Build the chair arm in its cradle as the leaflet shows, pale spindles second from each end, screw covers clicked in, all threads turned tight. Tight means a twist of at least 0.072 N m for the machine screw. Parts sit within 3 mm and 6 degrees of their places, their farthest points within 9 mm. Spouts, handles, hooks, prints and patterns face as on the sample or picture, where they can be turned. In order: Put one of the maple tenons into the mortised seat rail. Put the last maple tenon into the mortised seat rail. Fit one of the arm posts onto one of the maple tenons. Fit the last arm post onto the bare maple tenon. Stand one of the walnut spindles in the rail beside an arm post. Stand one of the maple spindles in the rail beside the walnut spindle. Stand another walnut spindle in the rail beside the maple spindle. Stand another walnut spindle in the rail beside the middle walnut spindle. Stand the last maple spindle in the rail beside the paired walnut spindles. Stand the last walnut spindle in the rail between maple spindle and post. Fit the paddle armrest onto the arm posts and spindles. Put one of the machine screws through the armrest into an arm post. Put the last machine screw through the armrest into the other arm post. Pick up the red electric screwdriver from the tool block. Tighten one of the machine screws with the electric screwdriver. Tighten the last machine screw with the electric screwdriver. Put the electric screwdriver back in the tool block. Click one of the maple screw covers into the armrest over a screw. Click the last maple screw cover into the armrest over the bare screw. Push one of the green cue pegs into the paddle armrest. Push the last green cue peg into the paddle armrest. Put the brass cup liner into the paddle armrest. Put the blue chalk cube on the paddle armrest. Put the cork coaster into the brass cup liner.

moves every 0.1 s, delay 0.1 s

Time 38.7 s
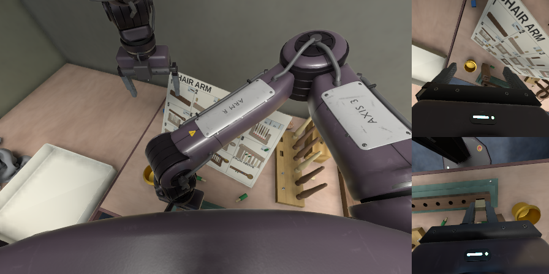C559 R485642273497599490405500531023e546548314 L466589341500600500600500505110e414506289

R501510499
R501508498
R501506498
hold
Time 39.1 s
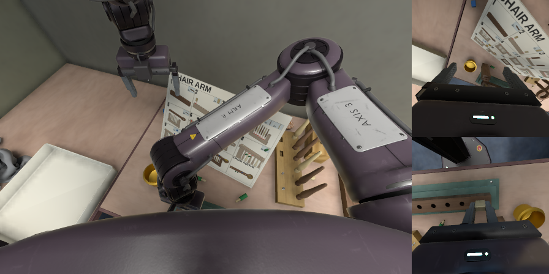C559 R485646273496599490405500531023e546550314 L465589341500600500600500505110e414506288

hold
hold
R501507499
R501513499
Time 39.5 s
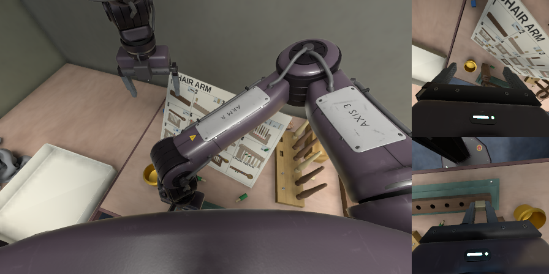C559 R485647273496599490405500531023e546551314 L465589341500600500600500505110e413506288

R501515499
R501514499
R501511499
hold
